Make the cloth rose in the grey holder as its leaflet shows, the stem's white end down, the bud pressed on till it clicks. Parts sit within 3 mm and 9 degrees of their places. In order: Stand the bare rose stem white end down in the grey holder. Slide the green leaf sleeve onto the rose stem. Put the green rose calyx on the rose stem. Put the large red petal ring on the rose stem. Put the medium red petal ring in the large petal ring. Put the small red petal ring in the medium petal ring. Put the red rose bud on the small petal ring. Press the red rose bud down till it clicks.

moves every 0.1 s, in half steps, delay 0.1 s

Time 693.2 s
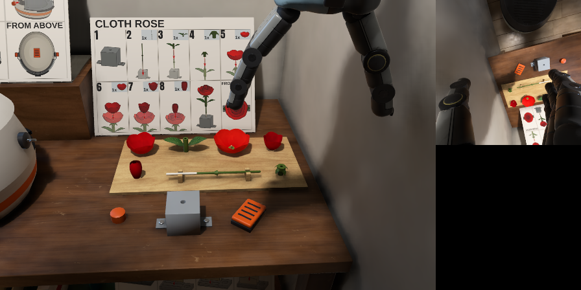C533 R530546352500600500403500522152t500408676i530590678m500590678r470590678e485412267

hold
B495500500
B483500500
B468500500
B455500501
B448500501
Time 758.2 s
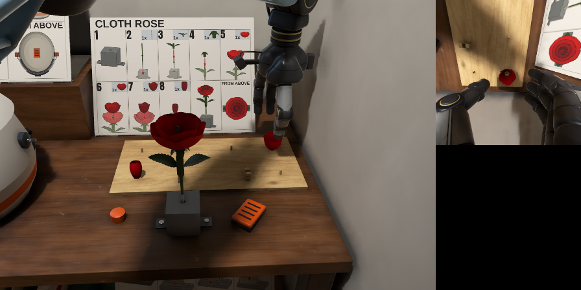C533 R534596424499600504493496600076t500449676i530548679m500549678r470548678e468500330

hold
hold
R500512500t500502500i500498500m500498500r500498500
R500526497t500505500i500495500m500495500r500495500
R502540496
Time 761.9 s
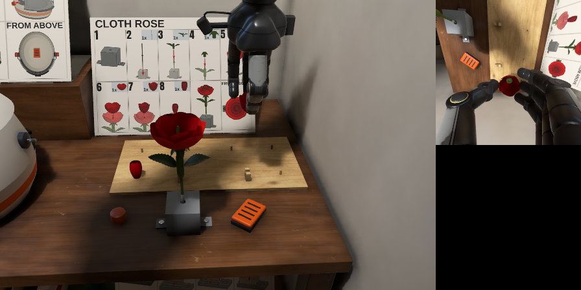C533 R514569400500600506494494600041t500469676i530526677m500533679r470525678e439459312

R437446430e445430439
R436452428m500491498e447434435
R436458428e451438434
R440464430e455444433
R449474441e466456443
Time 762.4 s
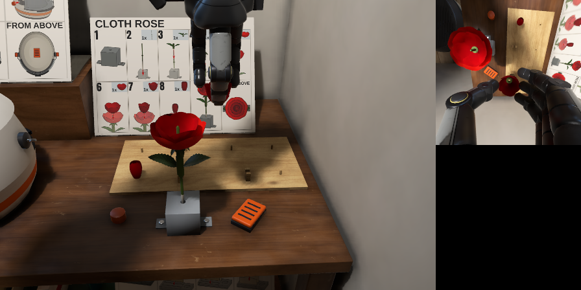C533 R499557383500600506494494600041t500468676i530526677m500533679r470525678e428444298

R462484458
R479492476
hold
hold
R500500500
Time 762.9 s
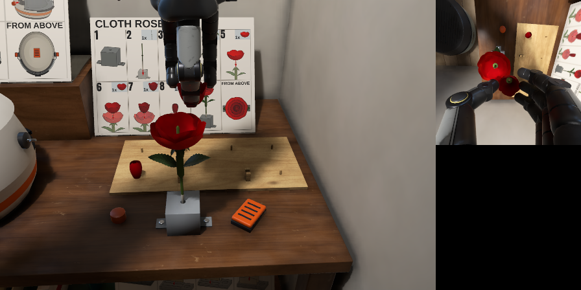C533 R490553373500600505494495600041t500468676i530526677m500533679r470525678e422436287

hold
hold
hold
R495502491
R490502477
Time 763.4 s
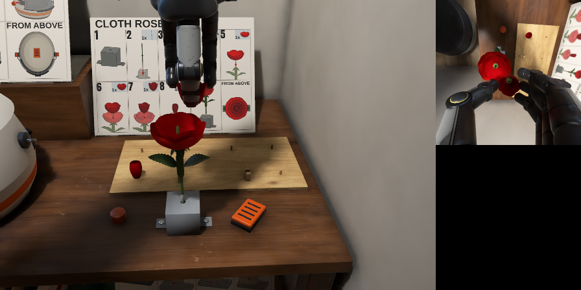C533 R490553372500600505494495600041t500468676i530526677m500533679r470525678e422436288

R482504464
R478508456
R482512464
R490514477
R495512491
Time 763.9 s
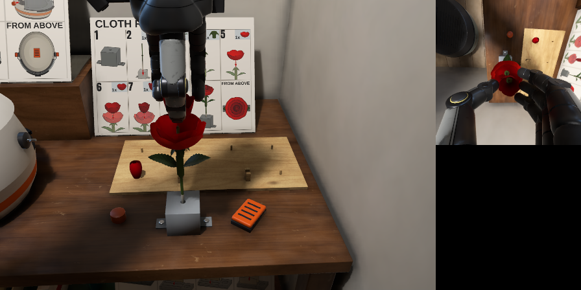C533 R486555363500600505494495600041t500468676i530526677m500533679r470525678e419432281

hold
hold
hold
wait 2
R501502502
R500508503
